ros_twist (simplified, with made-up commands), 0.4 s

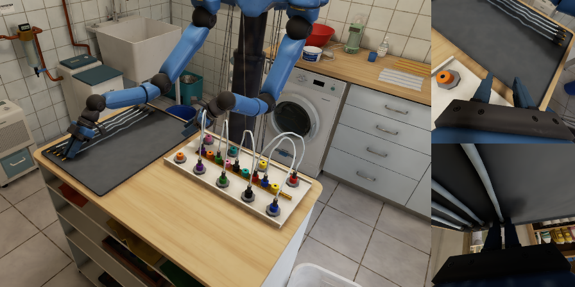R 703 -613 24, 64 -31 -71, 43 90 -1, 13. L 494 -193 73, 4 -70 -71, -100 -6 0, 44. Base. Camera 1554 90 820, -79 -12 -60, -18 98 5

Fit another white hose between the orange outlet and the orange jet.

right_twist: {linear: {x: -0.005, y: 0.012, z: 0.072}, angular: {x: 0.08, y: -0.07, z: -0.05}}
right_gripper: {position: 0.000}
left_twist: {linear: {x: 0.001, y: 0.000, z: -0.001}, angular: {x: 0.00, y: 0.00, z: 0.00}}
left_gripper: {position: 0.044}
cmd_vel: {linear: {x: 0.000, y: 0.000}, angular: {z: 0.000}}
